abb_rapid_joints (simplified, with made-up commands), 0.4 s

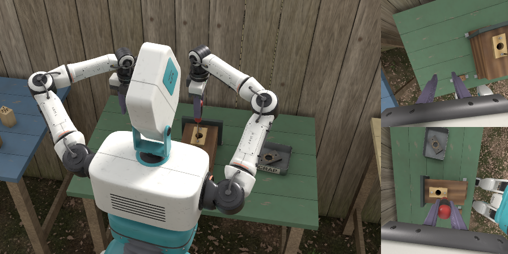R joints 116 11 -96 74 -65 95 -30, 480 -20 305, 1 1 -100, -100 -5 -1, 29. L joints 118 50 -104 101 -72 94 50, 450 249 257, 0 0 -100, 0 -100 0, 46. Torso joints 329. Base. Camera -804 -384 1489, 69 21 -69, 30 -95 0
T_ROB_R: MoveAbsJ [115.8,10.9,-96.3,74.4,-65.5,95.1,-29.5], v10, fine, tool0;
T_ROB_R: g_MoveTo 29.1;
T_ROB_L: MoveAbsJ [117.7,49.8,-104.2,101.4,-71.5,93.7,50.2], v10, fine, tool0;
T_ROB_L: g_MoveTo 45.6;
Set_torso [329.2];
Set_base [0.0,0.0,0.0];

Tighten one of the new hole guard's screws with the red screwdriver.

T_ROB_R: MoveAbsJ [112.7,10.9,-91.6,74.3,-69.3,98.1,-77.1], v50, fine, tool0;
T_ROB_R: g_MoveTo 0.0;
T_ROB_L: MoveAbsJ [117.7,49.9,-104.2,101.5,-71.6,93.6,50.2], v10, fine, tool0;
